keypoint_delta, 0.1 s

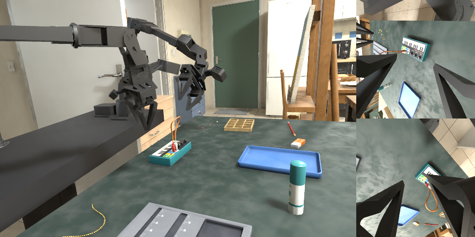R -94 147 563, 7 98 18, -46 -13 88, 42. L 14 145 788, -36 74 -57, 35 68 65, 66. Camera 287, -2 25 97, 100 7 0

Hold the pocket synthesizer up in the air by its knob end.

R512524510518495518496497503 L495535502504486464511470478
